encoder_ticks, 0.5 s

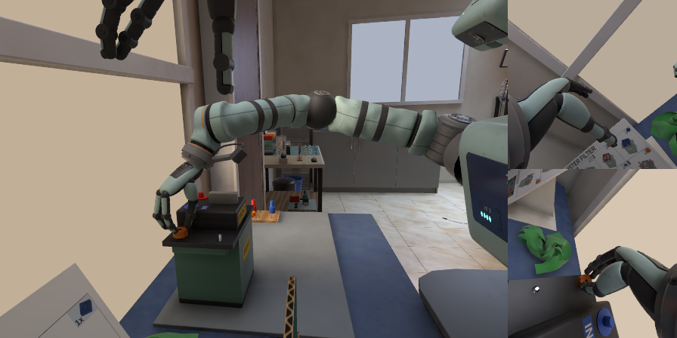R joints 112 40 -88 69 118 -58 25, 647 -3 196, -1 0 -100, 72 69 -1, 15, tips 12 26 105, 20 53 106, 5 53 105. L joints 145 86 -94 108 -120 84 -149, 536 239 446, 34 0 -94, -94 0 -34, 81, tips 13 10 103, 18 -89 104, 3 -90 105. Torso joints 181. Base. Camera 426 501 413, 15 -96 -22, -99 -15 -4
3326,2498,1041,2828,3393,1387,2331,15,12,26,105,20,53,106,5,53,105,3693,3030,981,3278,680,3004,352,81,13,10,103,18,-89,104,3,-90,105,181,0,0,2048

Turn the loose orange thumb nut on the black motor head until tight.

3516,2314,751,2774,3388,1142,3325,15,13,26,105,20,53,106,5,53,106,3692,3027,981,3274,680,3003,351,81,13,10,103,18,-89,104,3,-90,105,180,0,0,2048
